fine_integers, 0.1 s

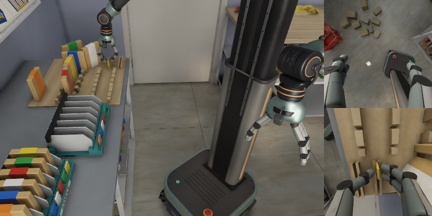R 201 -665 60, 7 -5 -100, 81 -58 8, 14, tips 0 -16 145, 12 15 147, -12 15 147. L 203 307 222, 16 16 -97, 21 -97 -12, 126, tips 0 75 145, 12 -74 147, -12 -74 147. Base. Camera 724 472 741, -47 -60 -65, -78 62 0
20086,-66469,5969,27307,13957,571,1383,0,-1610,14534,1152,1477,14707,-1152,1490,14676,20291,30749,22180,-29727,-3047,-2607,12610,0,7513,14545,1151,-7407,14654,-1151,-7407,14654,0,0,0

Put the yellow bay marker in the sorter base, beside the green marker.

20092,-66493,5990,27310,13945,570,351,0,-1168,14534,1151,936,14707,-1152,999,14676,20298,30752,22177,-29738,-3051,-2605,12610,0,7514,14545,1151,-7409,14653,-1152,-7409,14653,-5,-20,1
